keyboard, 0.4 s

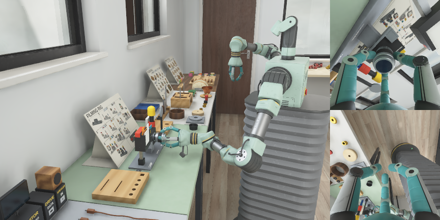R 467 391 1919, 0 100 0, 49 0 -87, 19, tips 0 -18 146, 15 9 147, -15 9 146. L -28 574 1359, -98 1 20, -20 -26 -94, 43, tips 0 29 146, 28 -16 146, -24 -14 145. Base. Camera 670, -1 30 95, 100 2 0

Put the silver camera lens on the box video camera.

L> a4 x15 middle -1 0 1
